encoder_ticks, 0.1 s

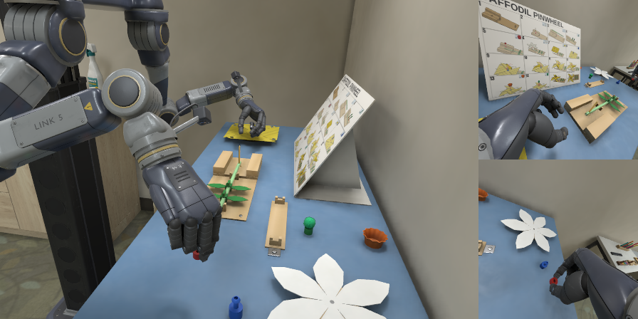R joints 93 51 -85 118 28 -86 47, 411 -396 880, 0 0 -100, 82 -57 0, 4, tips 15 32 125, 16 58 126, 6 44 68, -10 41 61, -22 40 55. L joints 89 24 -59 92 82 -95 -12, 391 251 855, -21 -76 -62, -97 26 0, 26, tips 15 -26 125, 24 -68 125, 6 -67 125, -10 -41 66, -21 -39 60. Torso joints 540. Base. Camera 524 -747 1182, -14 91 -39, 99 17 3
3109,2633,1078,3393,2370,1072,2586,4,15,32,125,16,58,126,6,44,68,-10,41,61,-22,40,55,3056,2325,1377,3089,2983,966,1907,26,15,-26,125,24,-68,125,6,-67,125,-10,-41,66,-21,-39,60,540,0,0,2048

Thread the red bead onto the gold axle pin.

3061,2629,1065,3454,2367,1032,2606,0,15,39,123,17,52,125,6,44,68,-10,40,61,-21,40,55,3056,2325,1377,3089,2983,966,1907,25,15,-26,125,24,-68,125,6,-67,125,-10,-41,66,-21,-39,60,540,0,0,2048
